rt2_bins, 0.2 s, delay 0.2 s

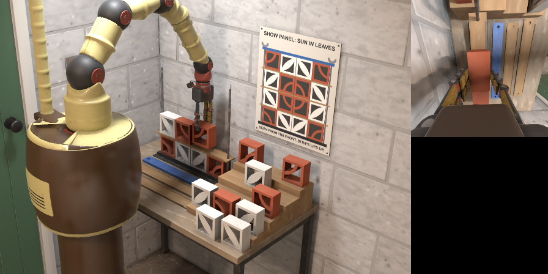R 670 112 238, 0 -1 -100, -100 -8 0, 48. Base. Camera -917 -1638 1255, 61 67 -41, 74 -67 1

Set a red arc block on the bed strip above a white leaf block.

0 128 132 123 128 128 128 182 128 128 128
